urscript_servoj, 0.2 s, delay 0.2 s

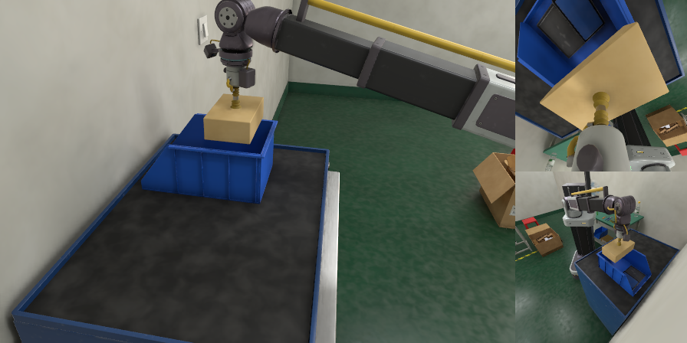R joints -34 102 159 153 0 -102 -167, 694 429 189, 0 0 -100, 35 -94 0, 0. Torso joints 670. Camera -29 873 510, 71 -50 -50, -56 -83 2
servoj([-0.5878, 1.7889, 0.159, 0.153, -0.0003, -1.7870, -2.9085])
rq_move(255)
set_torso([0.670])

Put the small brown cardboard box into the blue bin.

servoj([-0.5887, 1.7448, 0.155, 0.149, -0.0003, -1.7417, -2.9071])
